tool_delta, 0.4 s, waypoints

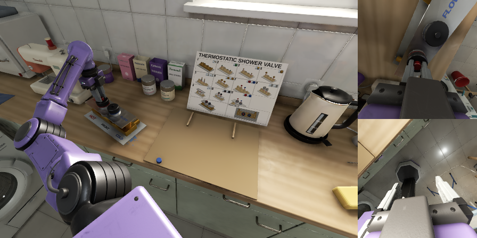R 382 335 -48, 0 100 0, 68 0 -73, 94. L -368 467 597, 0 100 0, -31 0 -95, 21. Base. Head 47 46. Camera 603, 0 72 70, 100 0 0

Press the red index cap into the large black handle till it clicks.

R500501500 L500500500500500500515 B500500500
